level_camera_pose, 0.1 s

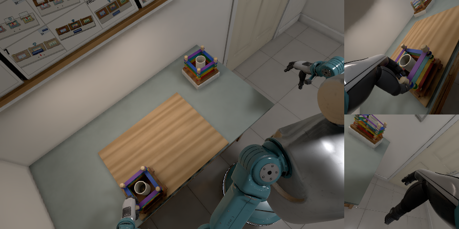R 514 901 611, 0 100 0, -31 0 95, 96, tips 15 -12 123, 21 106 124, 4 106 125. L -268 938 16, -1 100 3, 29 3 -96, 24, tips 14 -27 124, 21 -66 125, 4 -66 125. Base. Camera 1070, -11 89 44, 99 12 0
R628725403500600500469500595096t500500500i500500500m500500500 L433735254499600503529503404024t500500500i500500500m500500500 B500500500

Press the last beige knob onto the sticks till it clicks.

R628725403500600500468500595096 L433734254499600503529503404025t501501500
